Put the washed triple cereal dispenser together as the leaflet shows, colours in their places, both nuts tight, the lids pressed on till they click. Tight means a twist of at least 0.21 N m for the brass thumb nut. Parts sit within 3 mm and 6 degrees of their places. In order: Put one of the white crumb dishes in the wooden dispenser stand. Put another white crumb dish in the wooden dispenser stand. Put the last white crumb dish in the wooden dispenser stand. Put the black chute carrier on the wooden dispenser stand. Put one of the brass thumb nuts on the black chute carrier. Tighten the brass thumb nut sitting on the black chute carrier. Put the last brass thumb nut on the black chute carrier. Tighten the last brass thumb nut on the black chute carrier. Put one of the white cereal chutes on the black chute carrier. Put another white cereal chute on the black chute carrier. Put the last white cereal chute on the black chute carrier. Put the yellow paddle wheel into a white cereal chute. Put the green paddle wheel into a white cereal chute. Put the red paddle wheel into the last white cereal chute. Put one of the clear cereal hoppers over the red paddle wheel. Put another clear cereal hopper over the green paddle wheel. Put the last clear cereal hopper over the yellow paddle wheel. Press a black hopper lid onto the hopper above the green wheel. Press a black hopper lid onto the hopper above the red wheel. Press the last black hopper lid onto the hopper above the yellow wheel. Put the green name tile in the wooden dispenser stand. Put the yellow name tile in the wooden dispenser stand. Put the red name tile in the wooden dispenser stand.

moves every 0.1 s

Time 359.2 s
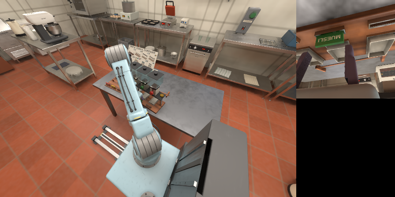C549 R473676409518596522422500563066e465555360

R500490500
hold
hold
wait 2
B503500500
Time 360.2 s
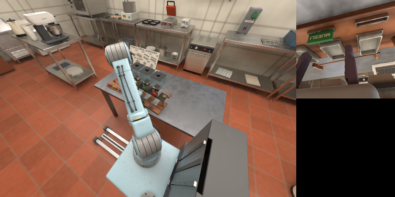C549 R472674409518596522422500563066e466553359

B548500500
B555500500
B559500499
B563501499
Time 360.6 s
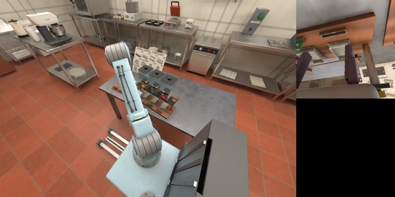C549 R472674409518596522422500563066e466553359

B566501500
B566500500
B564501500
B560501500
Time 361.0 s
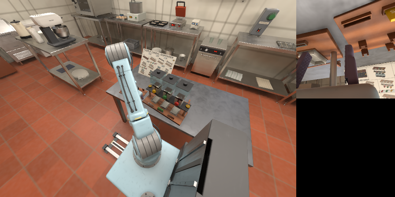C549 R473674408518596522422500563066e466553358

B556500500
B550500499
B541501499
B532501500
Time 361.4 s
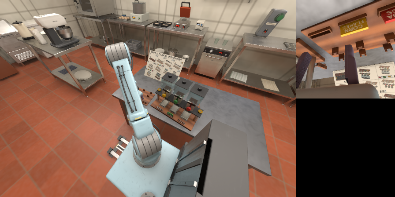C549 R473674408518596522422500563066e466553358

B523500500
B513500500
hold
hold
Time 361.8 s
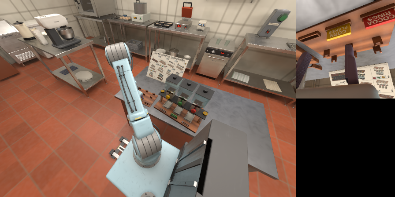C549 R473674409518596522422500563066e466553359

hold
hold
hold
R498505504500496500500
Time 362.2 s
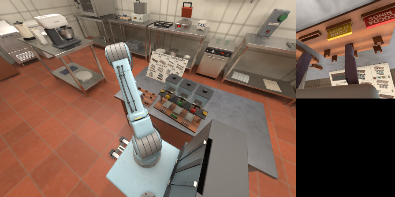C549 R472674409518596522422500562066e466553359

R496509507500492500500
R495511508501491500500
R496509506501492500500
R497505504500495500500
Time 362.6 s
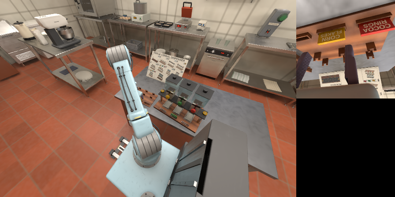C549 R471678412515596525415500552066e465556361

R499502502500498500500
hold
hold
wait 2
R501500500
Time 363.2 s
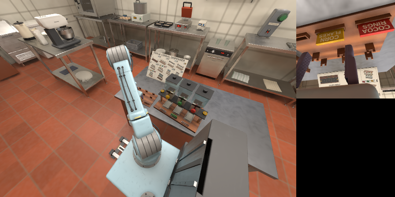C549 R470678412515596525414500551066e465557362

hold
hold
hold
R499507500
